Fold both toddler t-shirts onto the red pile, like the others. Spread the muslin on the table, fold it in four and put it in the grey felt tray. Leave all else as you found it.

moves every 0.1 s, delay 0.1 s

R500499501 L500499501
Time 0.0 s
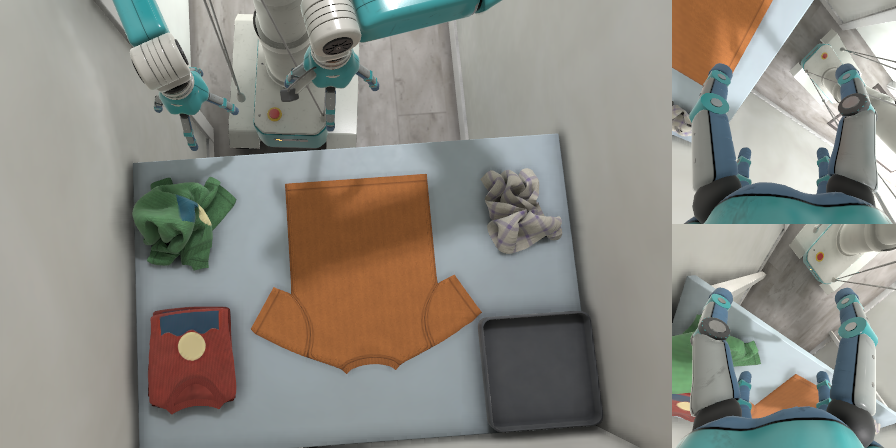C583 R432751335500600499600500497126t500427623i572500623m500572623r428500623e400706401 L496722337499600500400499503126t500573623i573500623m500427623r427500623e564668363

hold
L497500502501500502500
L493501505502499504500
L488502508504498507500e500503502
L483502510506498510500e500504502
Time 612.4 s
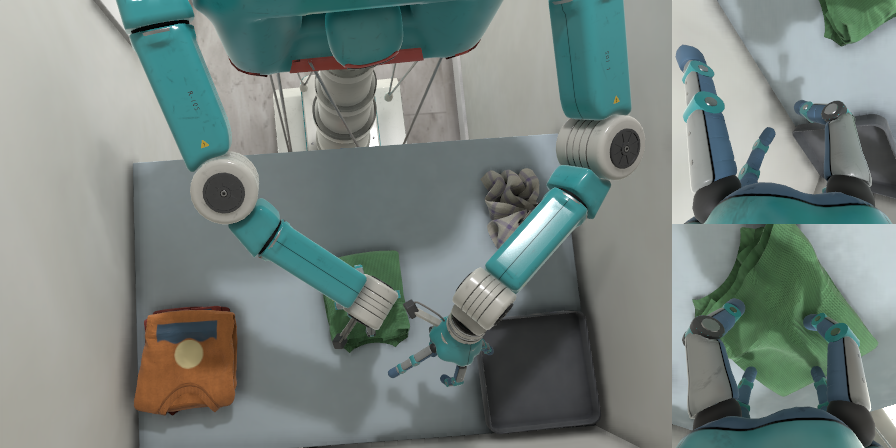C583 R513773246500600500480500598106t500440624i535500626m500559624r440500623e459695287 L544744218483582446470548582035t500524623i592500612m500476623r404500609e597699304

R500506501i495500497
R500508501
R500508501500500501500
R499508501i499500500
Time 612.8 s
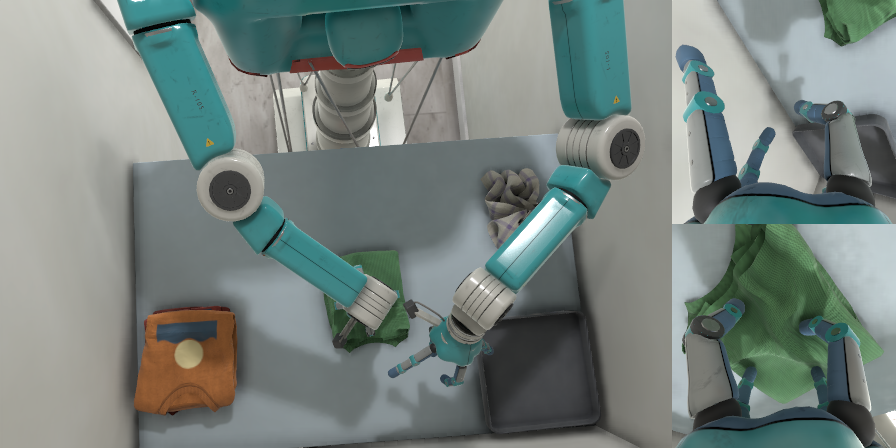C583 R513776246500600500480500598106t500440624i530500623m500559624r440500623e460697288 L544744218483582446470548582035t500524623i592500612m500476623r404500609e597699304

R500507501
hold
hold
hold
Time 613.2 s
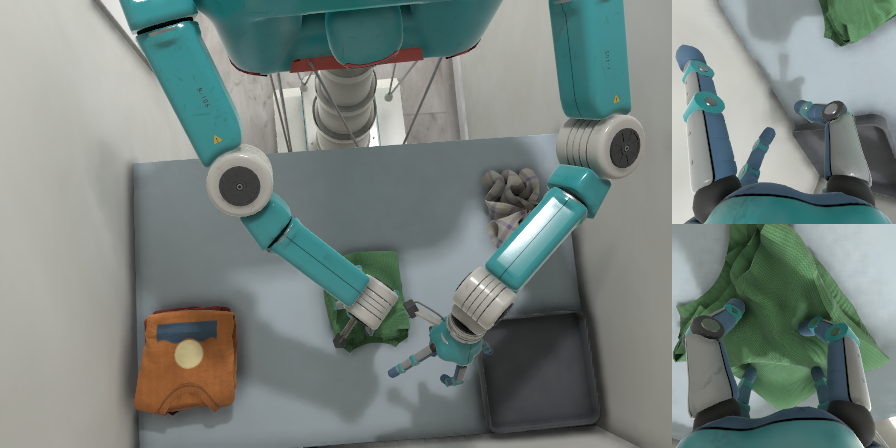C583 R513779246499600500480500598106t500440623i530500623m500560624r440500623e463698290 L544744218483582446470548582035t500524623i592500612m500476623r404500609e597699304

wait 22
R499501502500504500500
R498500503500510500500
R498500504500515499500
R498500505500517499500
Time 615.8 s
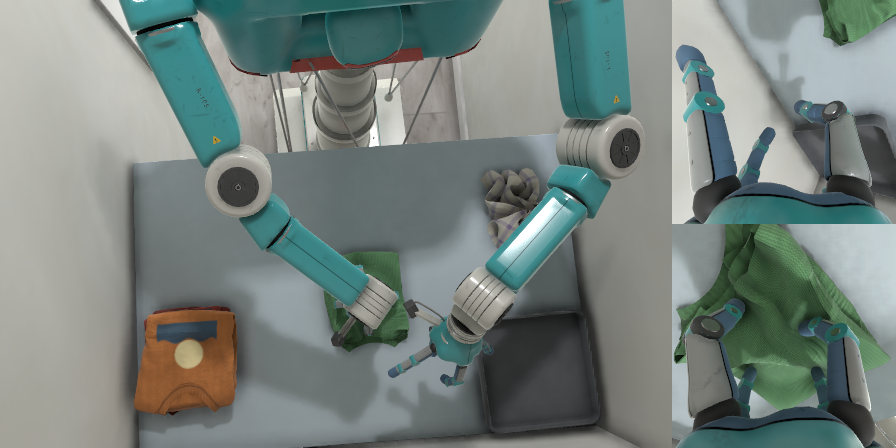C583 R513779246499600500490500599106t500440623i529500623m500560624r440500623e461698290 L544744218483582446470548582035t500524623i592500612m500476623r404500609e597699304

R497500505500517500500
R497500504500517500500
R497500504500518500500
R498500504500518500500
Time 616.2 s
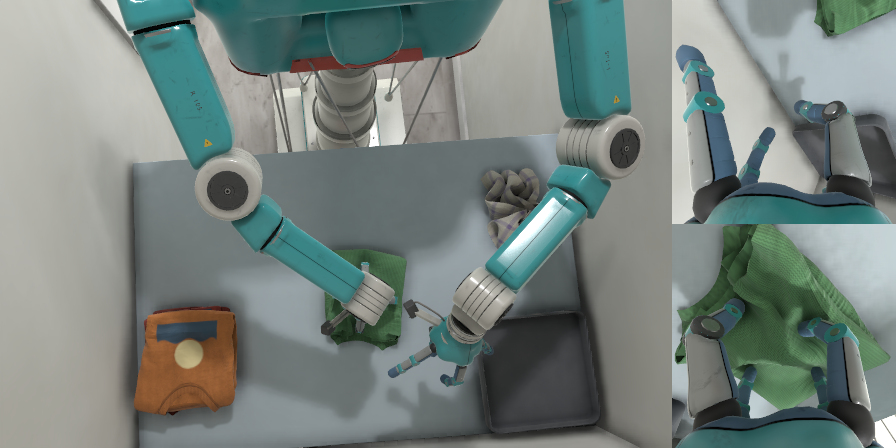C583 R512779247500600500511500599106t500440623i529500623m500560624r440500623e459699289 L544744218483582446470548582035t500524623i592500612m500476623r404500609e597699304

R498500504500517500500
R498500504500517500500
R497500504500517500500
R497500505500517500500
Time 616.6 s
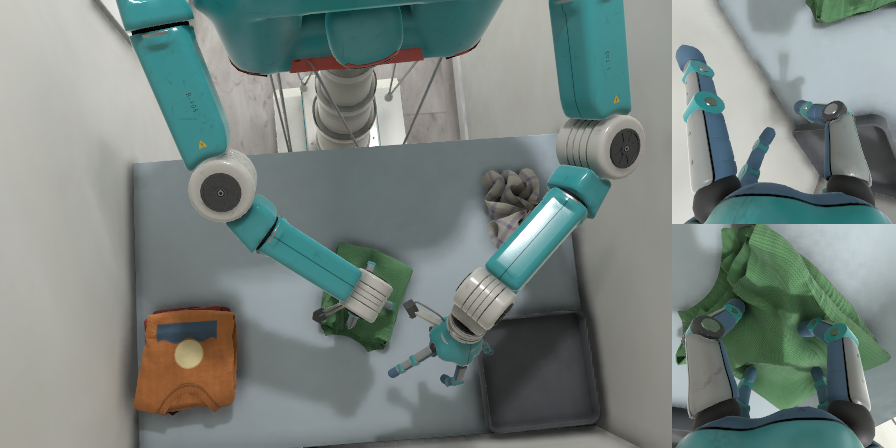C583 R512779248500600500536500593106t500440623i529500623m500560624r440500623e457700289 L544744218483582446470548582035t500524623i592500612m500476623r404500609e597699304

R497501505500517500500
R498500504500517500500
R498500503500514500500
hold
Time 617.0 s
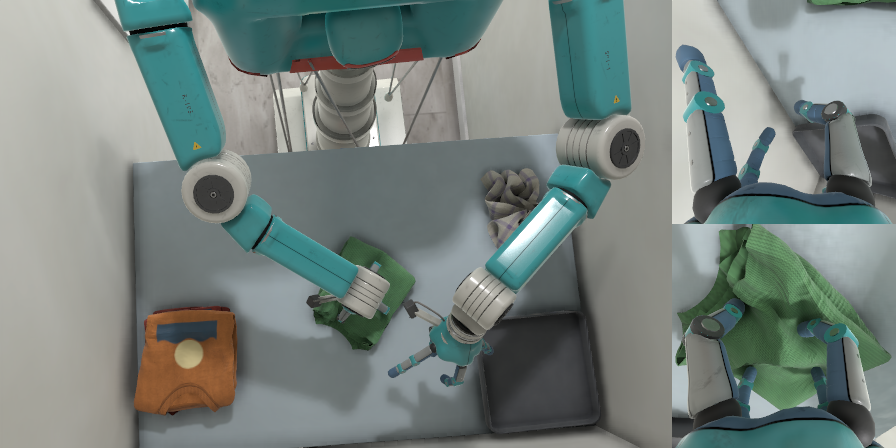C583 R511779250500600500557500582106t500440623i528500623m500560624r440500623e454701289 L544744218483582446470548582035t500524623i592500612m500476623r404500609e597699304

hold
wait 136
R499500501500501500500
R499500502500503500500
R498500503500505500500
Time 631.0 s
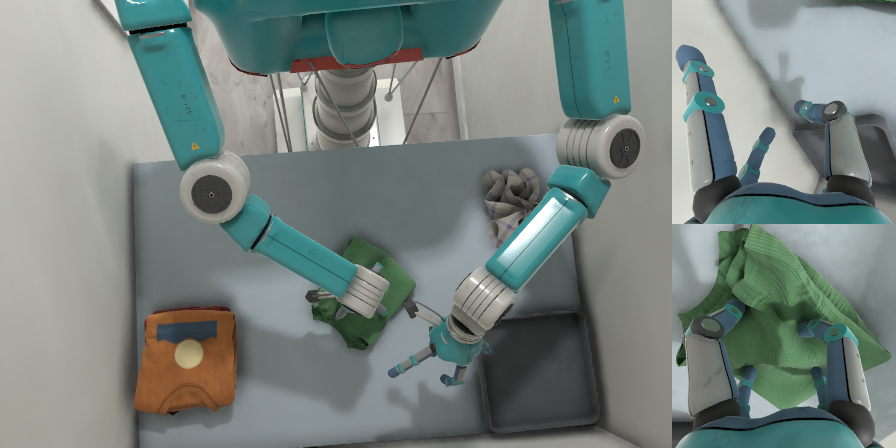C583 R511779250500600500563500578106t500440623i528500623m500560624r440500623e454701289 L544744218483582446470548582035t500524623i592500612m500476623r404500609e597699304

R497500505500508500500
R496500506500511500500
R496500508500514500500
R495500508500516501500
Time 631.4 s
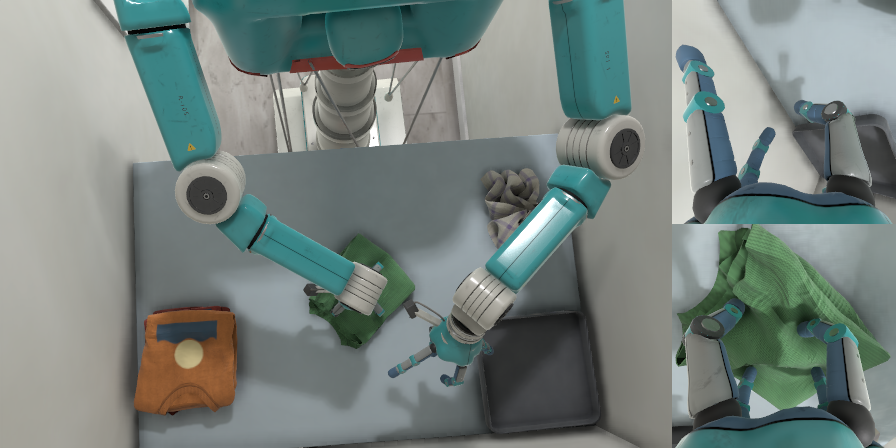C583 R510779252501600500572499569106t500440623i528500623m500560624r440500623e450702288 L544744218483582446470548582035t500524623i592500612m500476623r404500609e597699304

R495500509500516501500
R495500509500516500500
R494500509500517500500
R494500509500517500500
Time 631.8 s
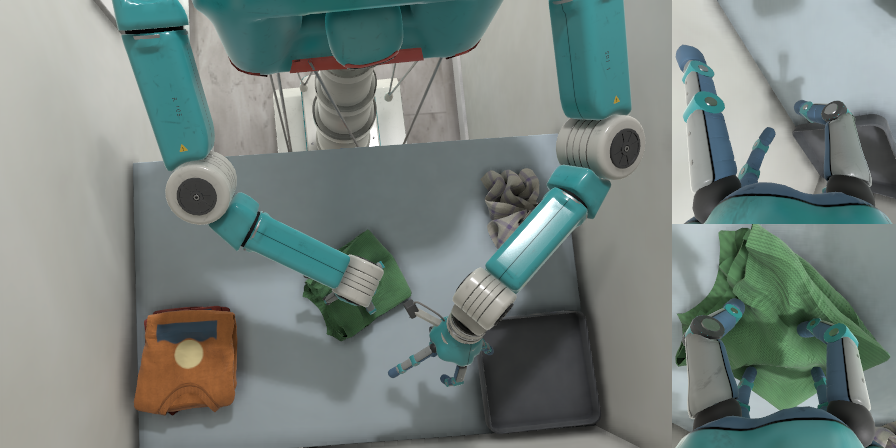C583 R508779255500600500586500550106t500440623i528500623m500560624r440500623e446704289 L544744218483582446470548582035t500524623i592500612m500476623r404500609e597699304

R495501510500517500500
R494500509500517501500
R494500509500516501500
R494501510500516500500
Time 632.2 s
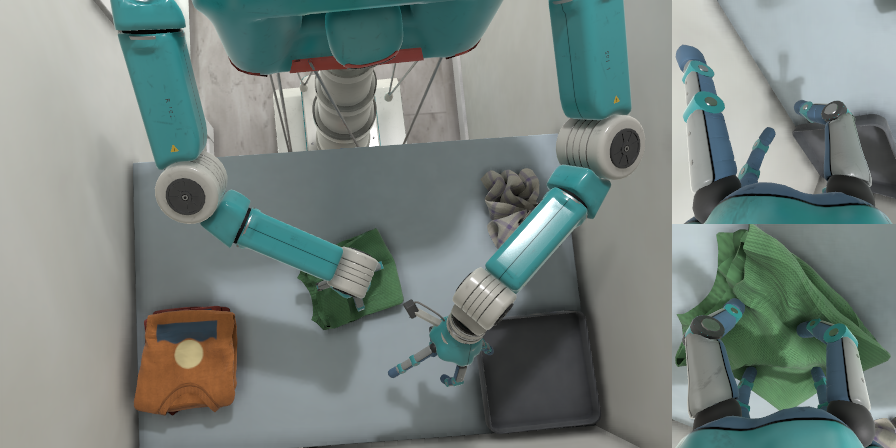C583 R506779258500600500596500528106t500440623i527500622m500560624r440500623e442706289 L544744218483582446470548582035t500524623i592500612m500476623r404500609e597699304

R493500510500517500500
R493500510500517500500
R494500510500516501500
R494500510500516501500
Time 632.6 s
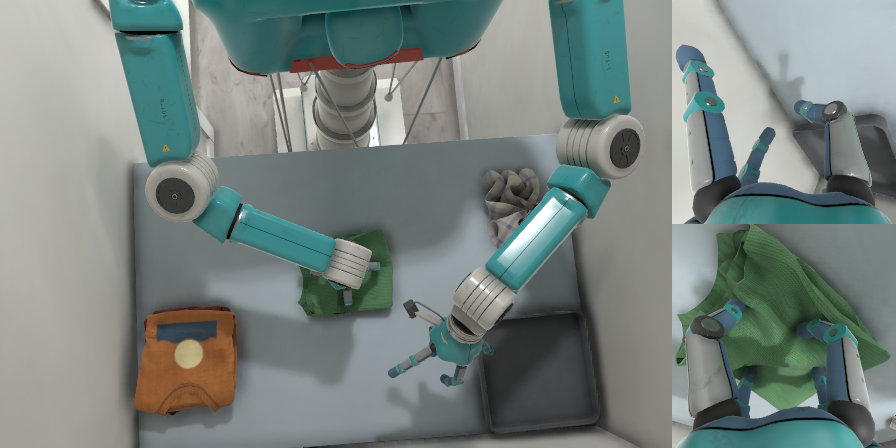C583 R503779262500600500600500504106t500440623i527500622m500560624r440500623e438709291 L544744218483582446470548582035t500524623i592500612m500476623r404500609e597699304

R493501510500517500500
R493500511500517500500
R493500511500517501500
R493500511500516501500
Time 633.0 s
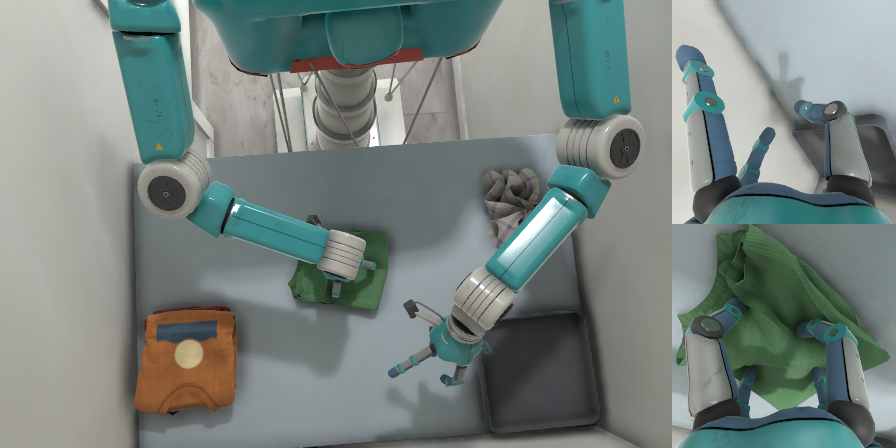C583 R501779265500600500598500480106t500440623i527500622m500560624r440500623e434711293 L544744218483582446470548582035t500524623i592500612m500476623r404500609e597699304

R492500511500516500500
R492501511500517500500
R493500511500517500500
R493500511500517501500
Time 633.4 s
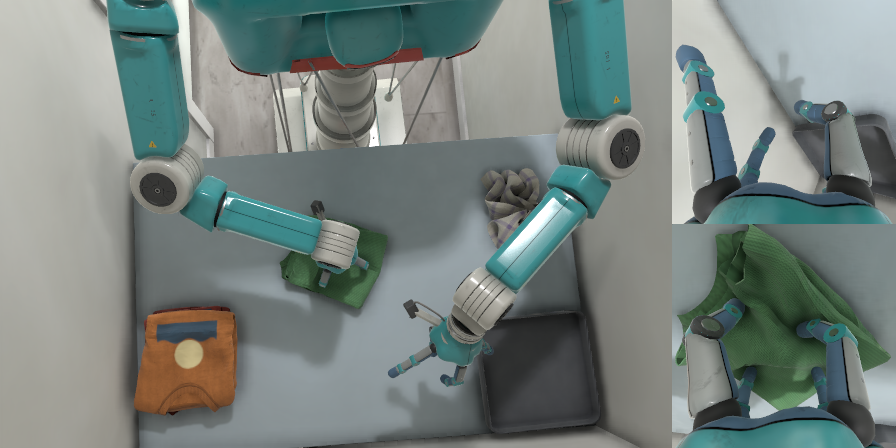C583 R498779270500600500590500457106t500440623i527500622m500560624r440500623e430714295 L544744218483582446470548582035t500524623i592500612m500476623r404500609e597699304

R492500511501516501500
R492500511501516500500
R492500511500517500500
R492501512500517501500
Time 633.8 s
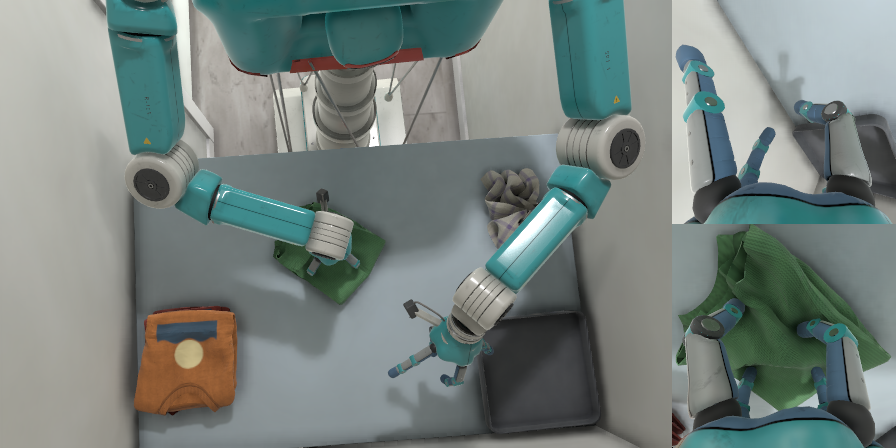C583 R496779274500600500578500437106t500440623i528500623m500560623r440500623e427718299 L544744218483582446470548582035t500524623i592500612m500476623r404500609e597699304

R491500512500517501500
R491500512500516500500
R491500512500516500500
R492500512500517501500
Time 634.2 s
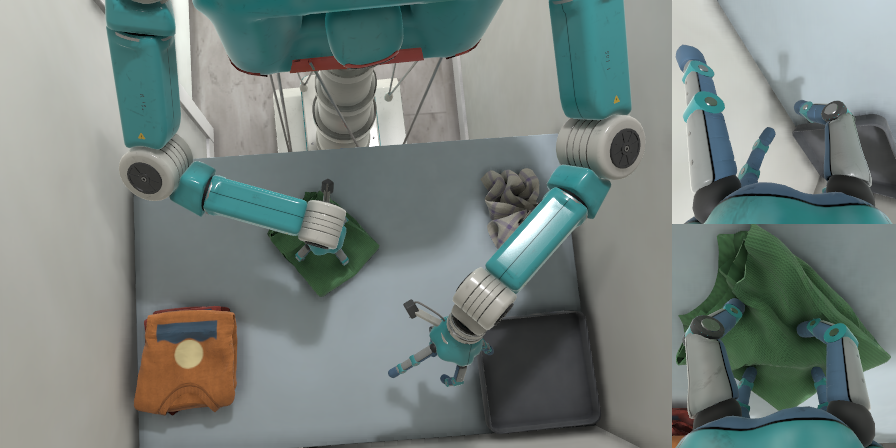C583 R492779278500600500561500421106t500440623i528500623m500560623r440500623e423721303 L544744218483582446470548582035t500524623i592500612m500476623r404500609e597699304

R492501513500517501500
R491500513500516500500
R490500513500516500500
R490501512500517501500
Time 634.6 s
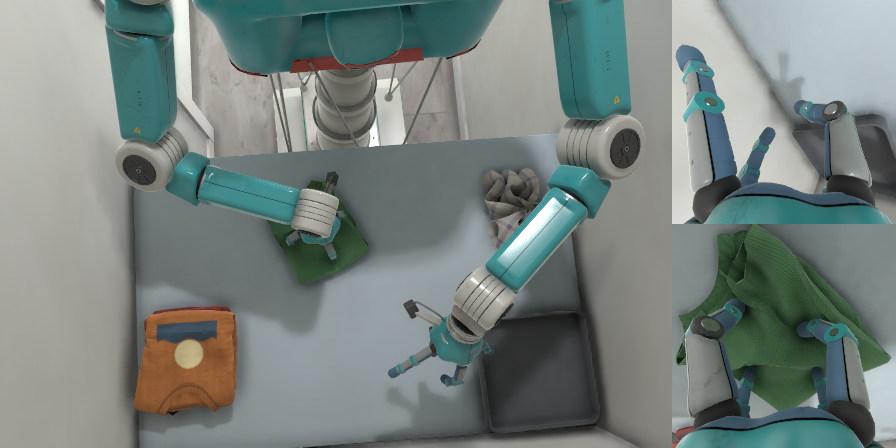C583 R489779283501600500540500408106t500440623i528500623m500560623r440500623e420725308 L544744218483582446470548582035t500524623i592500612m500476623r404500609e597699304

R492500512500516501500
R492500511500514501500
R493500509500511500500
R495500507500508500500
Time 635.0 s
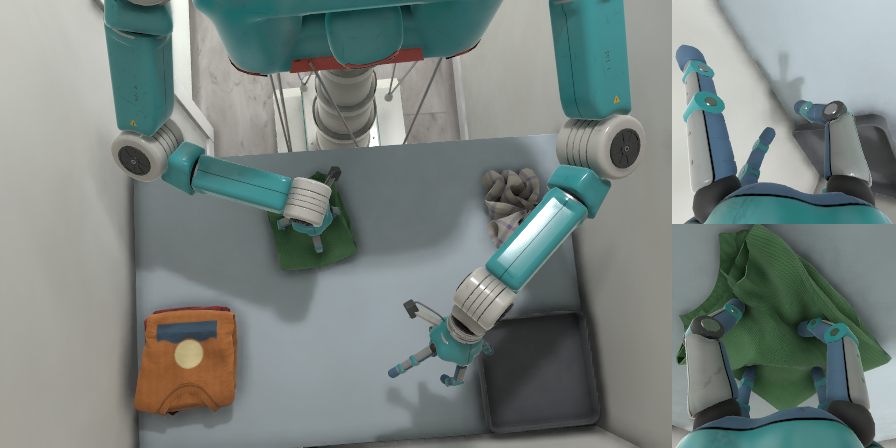C583 R487779287500600500521500402106t500440623i529500623m500560623r440500623e418727311 L544744218483582446470548582035t500524623i592500612m500476623r404500609e597699304

hold
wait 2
R498500502
hold
hold
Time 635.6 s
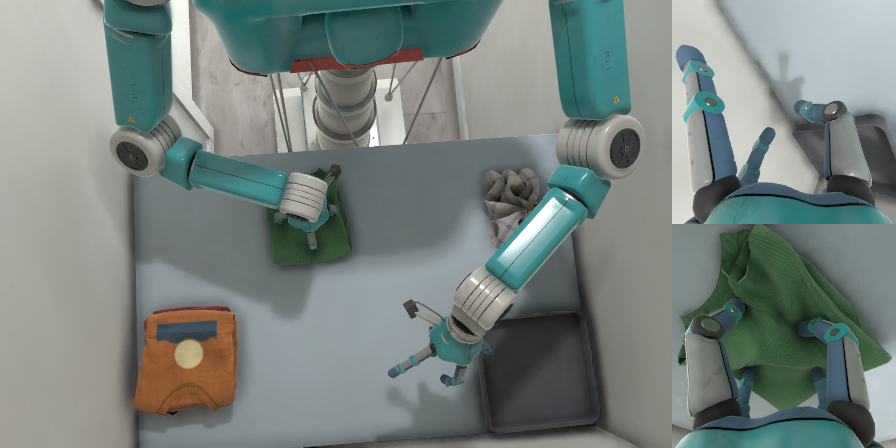C583 R485779288500600500514500401106t500440623i529500623m500560623r440500623e417728313 L544744218483582446470548582035t500524623i592500612m500476623r404500609e597699304

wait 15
R499494501
R499487501 L499499501
R500479500 L497501503501500500500
R501474499500499501500 L493503505
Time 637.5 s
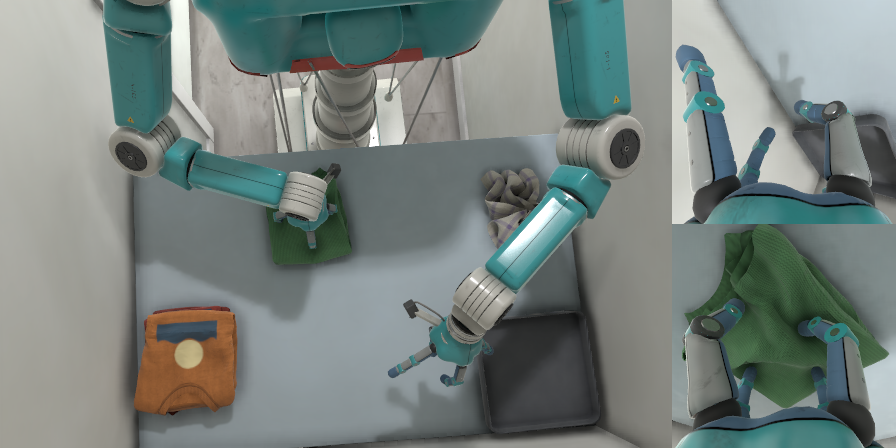C583 R485775289500600500514500401106t500440623i529500623m500560624r440500623e417727312 L543744218483582446470548582035t500524623i592500612m500476623r404500609e597700304

R503475495499496500500 L488506507504500500500
R503485496 L490504506
R501494498 L495500503
hold
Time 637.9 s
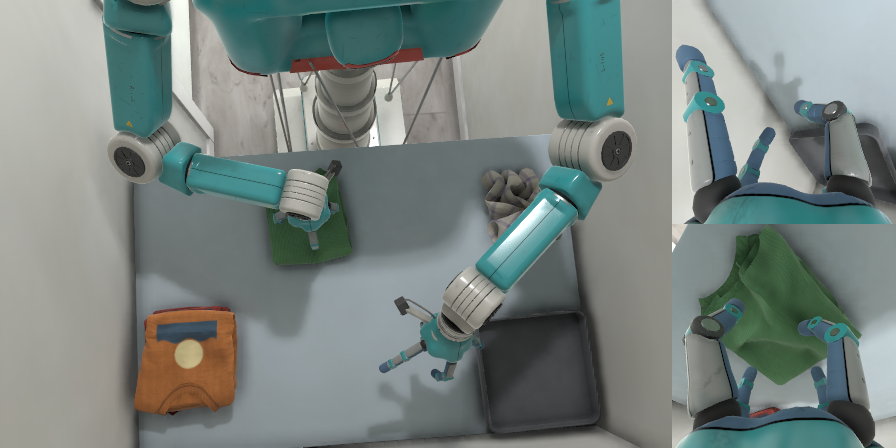C583 R486767287500600499518499402106t500440623i530500623m500560623r440500623e418725309 L540747220483584449470545584035t500524623i592500612m500476623r404500609e594700303

hold
R502496497499499499500t500504500i511500502r492500499 L495500503501500500500t500498500m500502500
R504493492499497499500t500516500i564500487m500491500r463500485 L490503506503500500500t500496499m500505499
R506491486499496498500t500517500i565500485m500489500 L483506510504499500500t500489496i502500498m500515494r503500503
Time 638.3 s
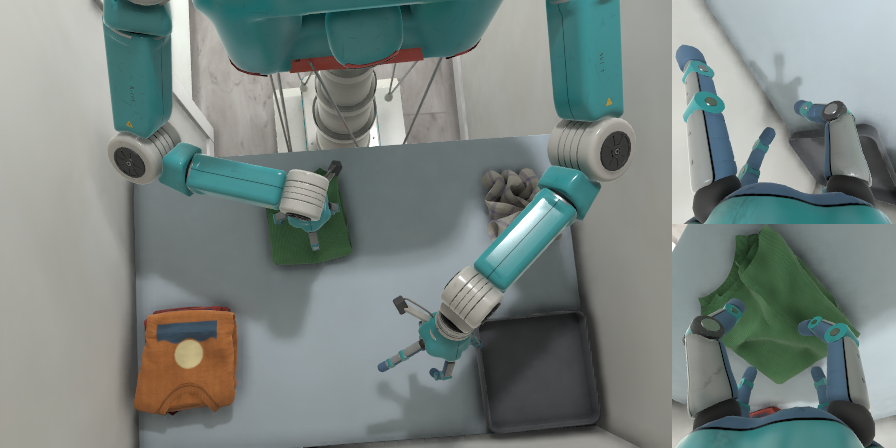C583 R487767286501600499519498402104t500442624i535500625m500560624r437500623e418725308 L538747221483585450470544585033t500523623i592500612m500477623r404500609e593700303

R508490481498495497500t500514500m500489500 L478509514506499500500t500496498i504500496m500506498r500500501
R508491478498495497500t500508500m500489500r491500493 L473511517507499499500t500491496i502500498m500512494r504500503
R508493477499495498500m500489500 L471511519508499499500t500504502i506500494m500494503r499500499
R506496478500495499500t500501500m500489500 L473511519508499499500r498500498
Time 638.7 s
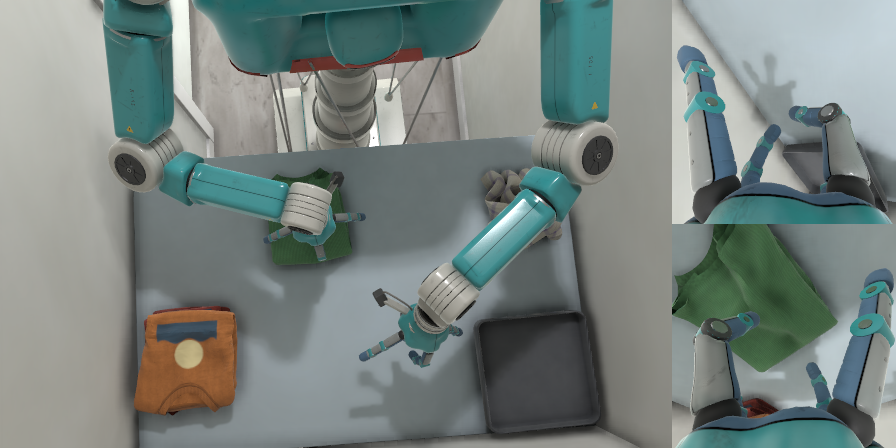C583 R490763277504600497526496403074t500459624i595500610m500547624r404500609e421721303 L528752227485589458469536588014t500515620i591500613m500488619r407500611e585702302

R505497481500496499500t500504500m500488500 L477510517508499499500t500506503r498500498
R503498486t500513500m500488500 L482507514506500499500i503500497r497500497
R501498491499498499500m500487499 L488504510504500499500i503500497r497500497
R501498495t500513499m500487499 L494501505r497500497
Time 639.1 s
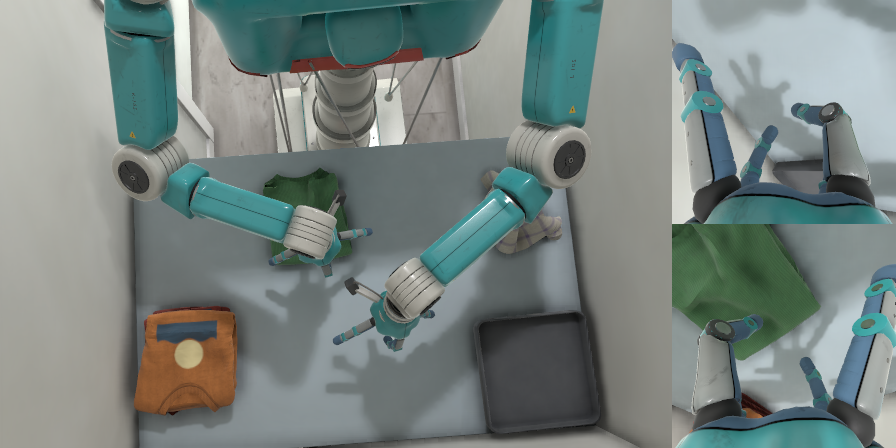C583 R492763269506600497530496405053t500467624i596500609m500533624r404500608e423719300 L519757234486594468469527591027t500520623i593500611m500480623r408500612e577703302

Rt500505498m500493498 L498499502m500499500
R500499501t500516493i497500502m500478491r503500503
Rt500505500i501500499m500496500r500500499 Lr494500495
Rt500501502i501500499m500499502
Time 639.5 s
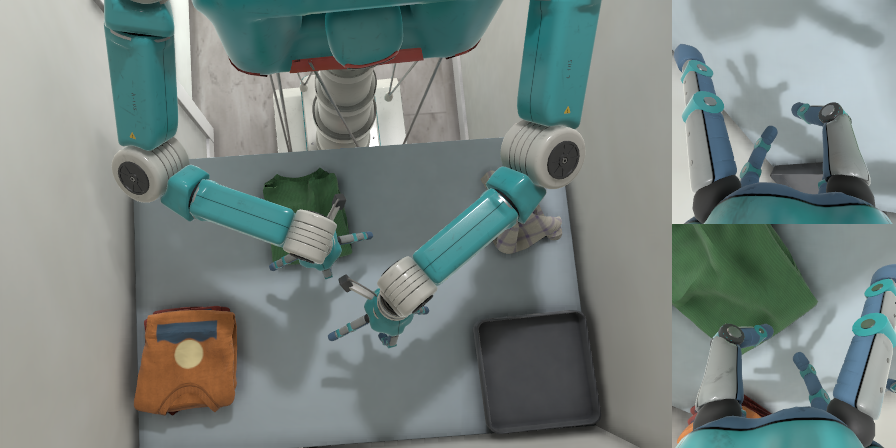C583 R492763269506600497532495405023t500481620i594500610m500517620r404500609e423718300 L518757234487594468469526591028t500520623i593500612m500480623r408500612e577703302

Rt500500501i501500499m500499501r500500499
Rt500498501i501500499m500503502 Lr498500498
R501499501r498500498 L501499501 B500500499
Rr498500498 L502499501 B500500497
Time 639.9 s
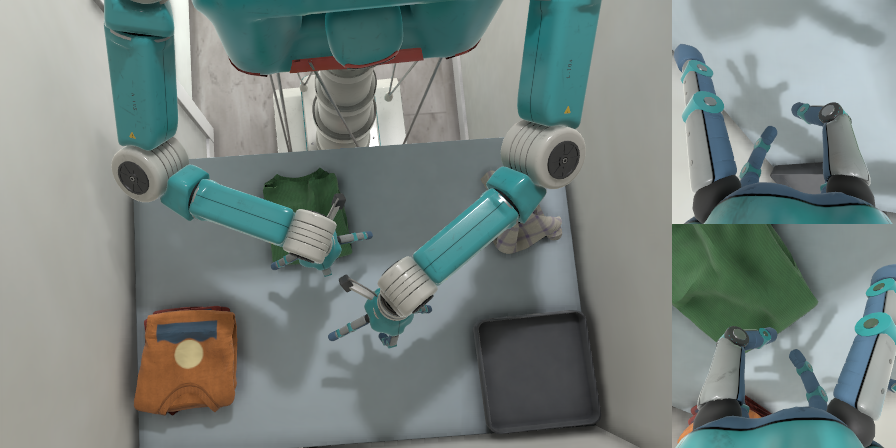C583 R492763269506600497532495405024t500480622i596500609m500518622r407500612e423718300 L518757234487594468469526591028t500520623i593500612m500479623r404500609e577703302

R502498501r498500498 L502498501 B500500495
L502498502500499500500r498500498 B501500491
R502498501500499500500r496500496 L503498503 B501500489
R503499501 L504499503500499500500 B501499487
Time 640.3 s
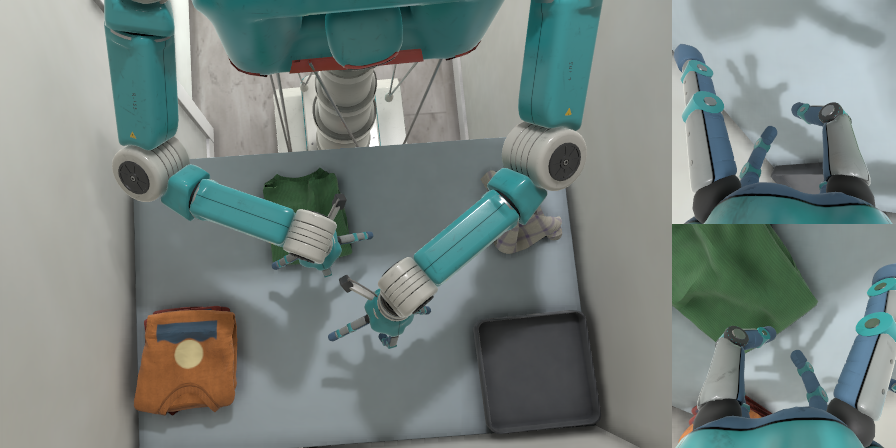C583 R492763269506600497531495405028t500479623i596500608m500520623r409500613e423718300 L518757234486594469469526592028t500520623i593500612m500479623r406500610e577703301

R505499502500498500500 L507499503500498500500 B501499486
R507499502500498500500 L509498503500498500500 B501498485
R508499501500497500500 L511498503500498500500 B501498484
R509498501500497500500 L512499504500497500500 B501497483
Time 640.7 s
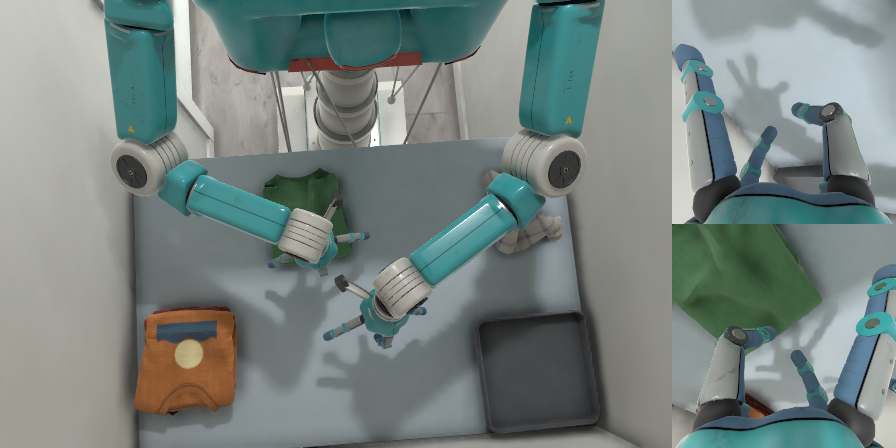C583 R491763269506600497529495404028t500479623i596500608m500521623r408500612e423718303 L516757234486594469471526592028t500520623i593500612m500479623r406500610e578704298

R510498501500497500500 L513499504500497500500 B501496481
R511499501500497500500 L515498504500496500500 B501495480
R511499500500496500500 L516498504500496500500e515501502 B502495480
R512499500500496500500 L517499504500496500500e516501502 B502494479
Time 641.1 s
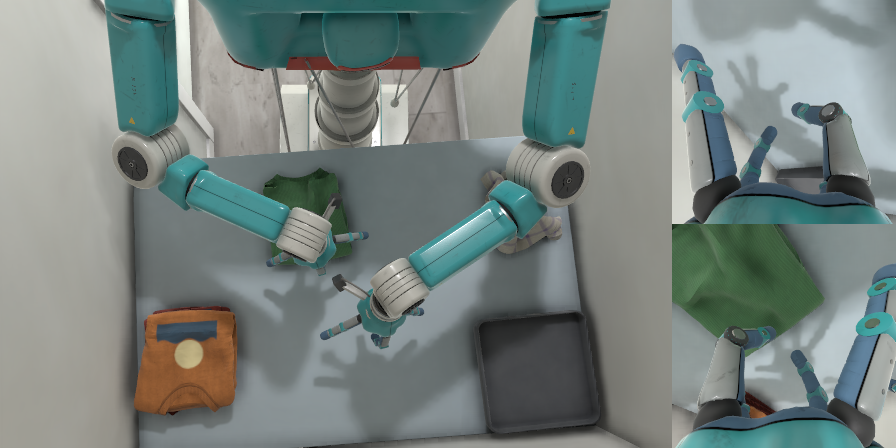C583 R490763269506600497528495404028t500479623i596500608m500521623r408500612e423717306 L515757234486594469472526592028t500520623i593500612m500479623r406500610e581706294

R513499500500496500500 L517499504500496500500e516502503 B502493479
R514498501500495500500 L519499505500496500500 B502492477
R513498501500495500500 L519498505500496500500 B502491477
R514499501500496500500 L519498505500495500500 B502490477
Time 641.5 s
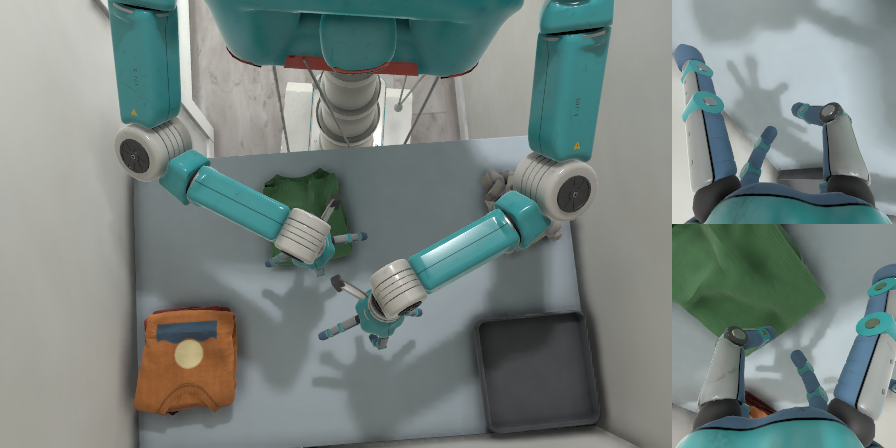C583 R489763269506600497528496404028t500479623i596500608m500521623r408500612e425716309 L514757234485594469473526593028t500520623i593500612m500479623r406500610e583707289

R514499501499496500500 L520499505500495500500 B502489476
R515498501499495500500 L520499505500495500500 B502488476
R514498500500495500500 L519499505500496500500 B503487476
R514498501500495500500 L519498505500496500500 B503486476
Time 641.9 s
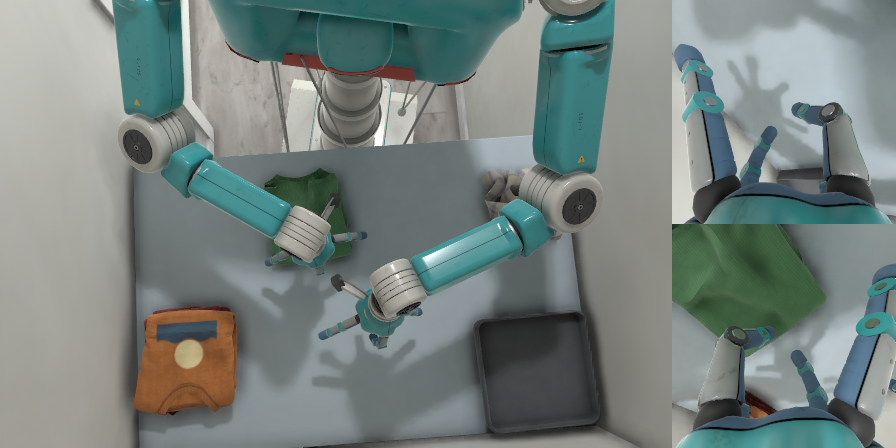C583 R489763269506600497528495404028t500479623i596500608m500521623r408500612e426716313 L514757234485594469472526593028t500520623i593500612m500479623r406500610e586708285

R514499500500496500500 L520499504500495500500 B503485479
R515499501500496500500 L521499505500495500500 B504484477
R514498501500496500500 L519498505499496500500 B504483477
R513499500500495499500 L518498505500496500500 B504482482
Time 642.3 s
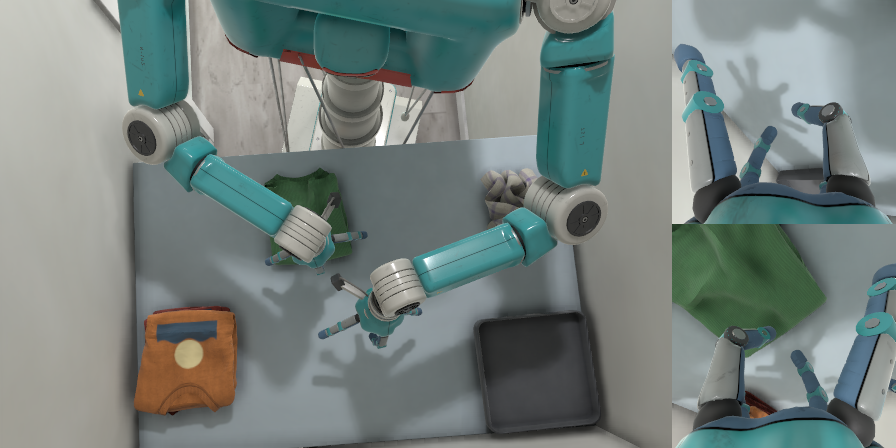C583 R489763270505600497527495404028t500479623i596500608m500521623r408500612e428714315 L514757234485594469473526593028t500520623i593500612m500479623r406500610e588710281

R514499501500495500500 L519498505500495500500 B505481480
R513498502500496500500 L517498505500496500500 B505481480
R511498500500497500500 L515499503500496500500e514498502 B505480486
R512499500500496500500 L517499504500496500500 B505479486
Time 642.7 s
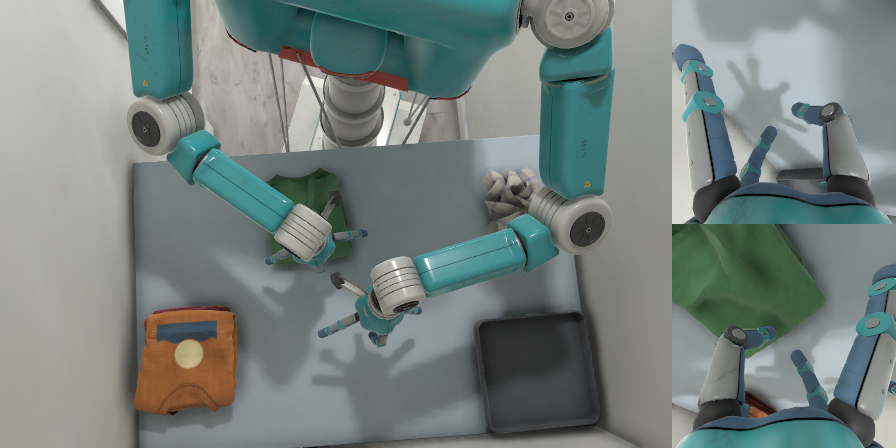C583 R490763270506600497528496404028t500479623i596500608m500521623r408500612e430714318 L515757235485594469472526592028t500520623i593500612m500479623r406500610e590710277

R511498501499496500500 L515498504500497500500 B505479487
R509498501499497500500 L514499504500497500500 B505478490
R508499501500498500500 L511499504500497500500 B504477490
R507499501500498500500 L509499503 B504477493
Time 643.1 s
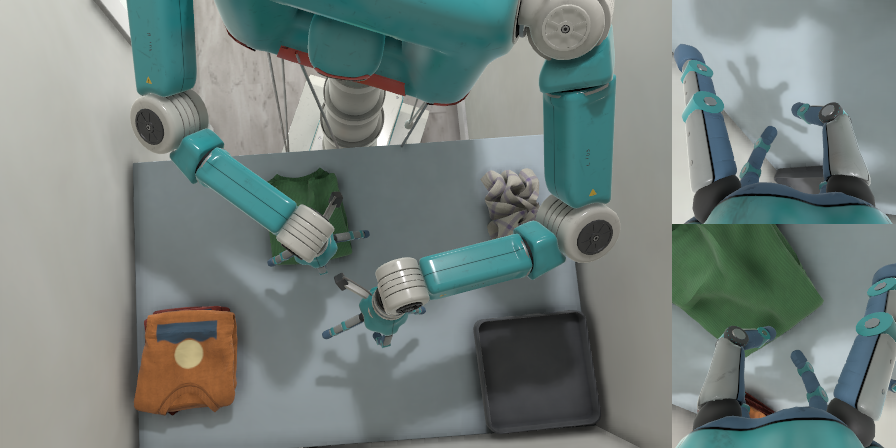C583 R491763270506600496529495405028t500479623i596500608m500521623r408500612e432713318 L516757235485594469471526592028t500520623i593500612m500479623r406500610e592710275

R506498501500498500500 L507498502500499500500 B504477492
R503499500 L505498501500499500500 B504476495
R503499501500499500500 L505499502500498500500
R503498501 L505499502
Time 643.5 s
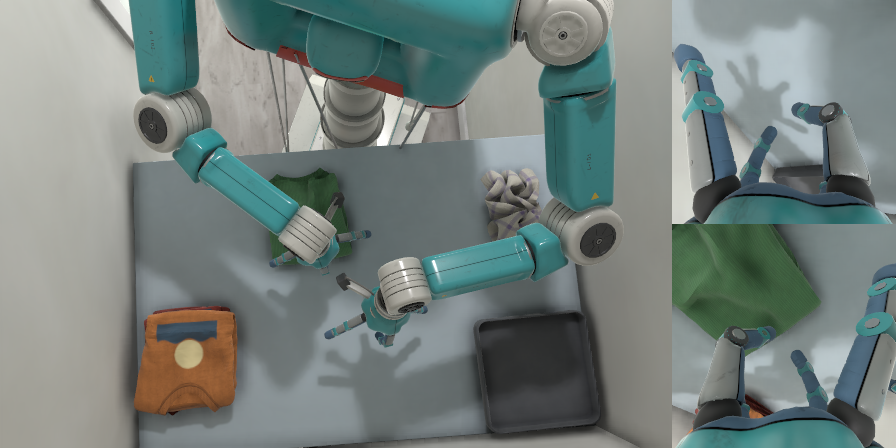C583 R491763269506600497530495405028t500479623i596500608m500521623r408500612e433712319 L517757235486594469470526592028t500520623i593500612m500479623r406500610e594710275

R503498501500499500500 L504498502
hold
R501499500 L501499500
hold
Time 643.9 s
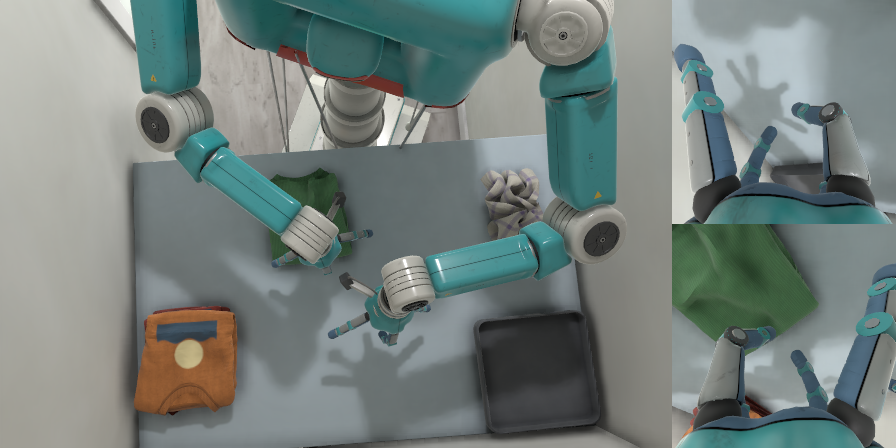C583 R492763269506600497531495405028t500479623i596500608m500521623r408500612e434712318 L518757235486594469469526592028t500520623i593500612m500479623r406500610e594710275

hold
hold
R495499500 L496500505501500500500 B500500500
R489499499 L492502510503500499500
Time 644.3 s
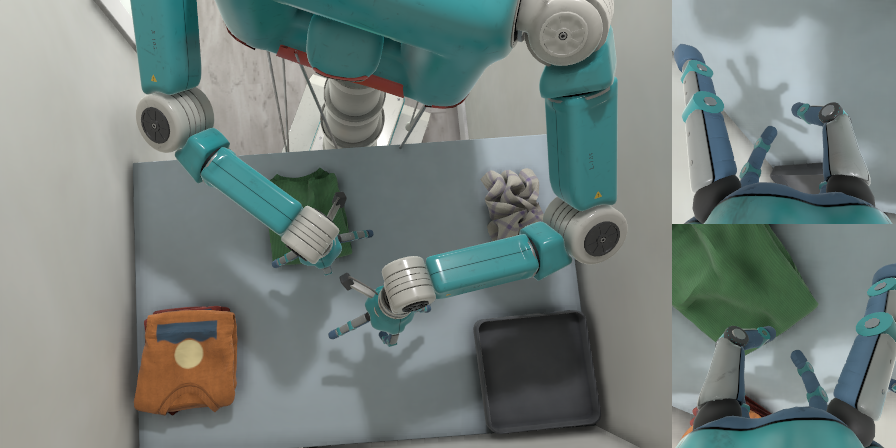C583 R492763269506600497531495405028t500479623i596500608m500521623r408500612e434712319 L518757235486594469469526592028t500520623i593500612m500479623r406500610e594710275

R481500500501499500500 L487503518505500499500
R480500498501498499500 L486505521507499499500
R477502495501498499500 L484508526509498499500
R478501497 L484509531510498498500
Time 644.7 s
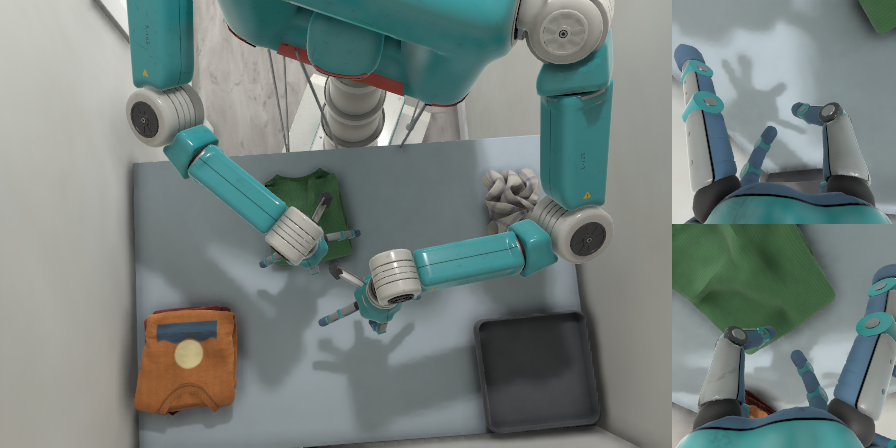C583 R485763269506600498532496405028t500479623i596500608m500521623r408500612e429712320 L513759242487596475470520593028t500520623i593500612m500479623r406500610e590712275

R480501499501499499500 L485508535509500499500
R481502499501498499500 L485508536508500500500
R483504498 L486509535508500501500
R486506498501499499500 L488511534508501501500
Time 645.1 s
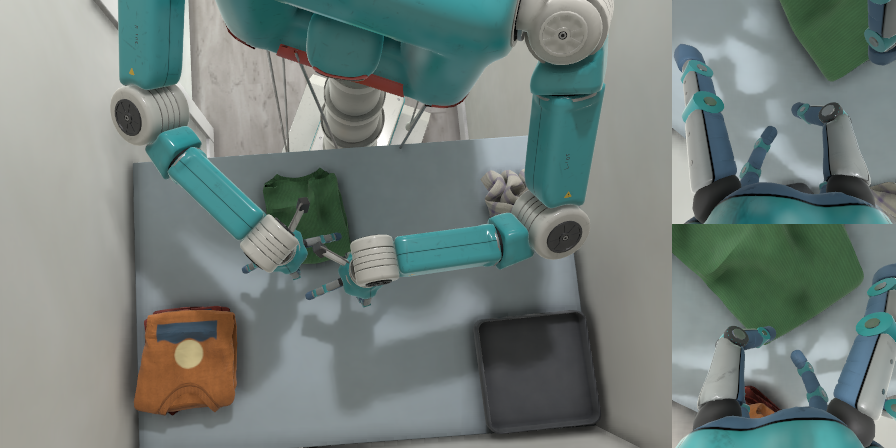C583 R476765267508600500535497406028t500479623i596500608m500521623r408500612e422713321 L506764258489599490468506595028t500520623i593500612m500479623r406500610e582719279

R491510500 L491513530506501501500
R495514501500499500500 L494515523504500500500e496508508
R498515501 L496514516
R499513501 L498511509501500500500
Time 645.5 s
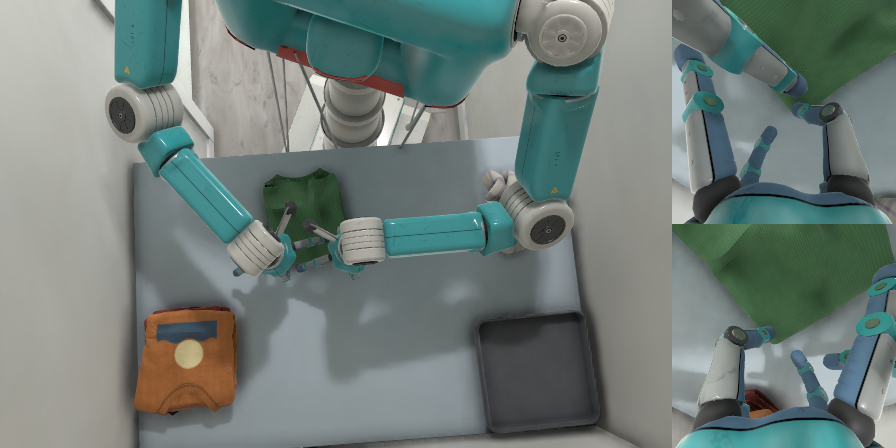C583 R472770266509600501536498407028t500479623i596500608m500521623r408500612e421714322 L502771269488599498469498595028t500520623i593500612m500479623r406500610e580723282

R500508501 L500506505
hold
L500499501
hold
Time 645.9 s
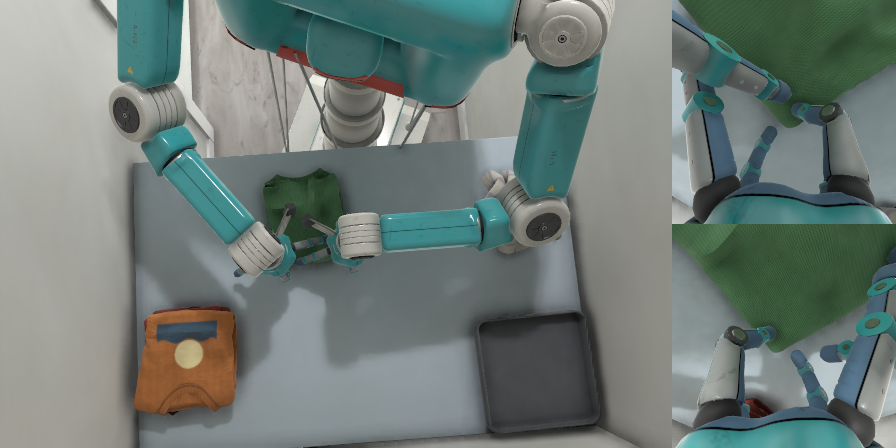C583 R472773266509600501536498407028t500479623i596500608m500521623r408500612e422715323 L502773271488599499469497595028t500520623i593500612m500479623r406500610e580723283

hold
hold
hold
Re506508505
